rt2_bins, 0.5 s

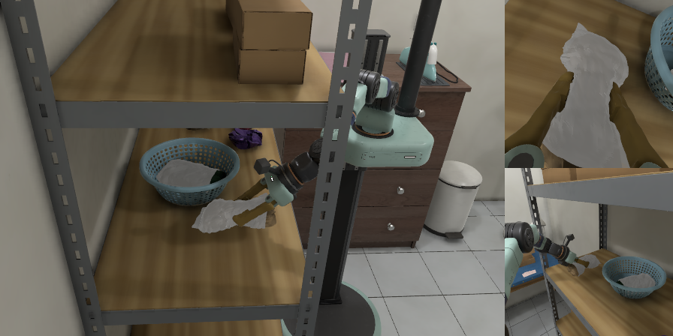R 382 -392 77, 3 -77 -63, -100 -6 3, 34. Camera 1145 -446 673, -84 8 -53, 7 100 4

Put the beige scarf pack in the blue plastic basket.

0 126 127 171 127 119 123 180
